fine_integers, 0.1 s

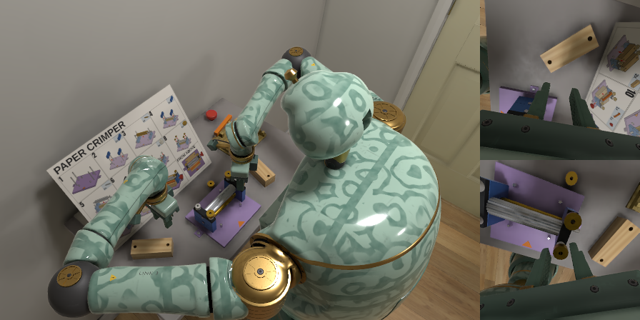R 350 -56 109, 0 0 -100, 53 -85 0, 31. L 436 181 117, 0 0 -100, 100 -1 0, 33. Base. Camera -37 448 996, 39 -50 -78, -78 -62 1
35049,-5624,10858,30217,8572,58,3148,43618,18138,11672,22284,22125,-65,3281,0,0,0

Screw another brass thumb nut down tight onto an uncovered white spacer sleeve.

35105,-5621,10812,27187,15752,50,3148,43652,18119,11699,22286,22128,-62,3281,6,9,0
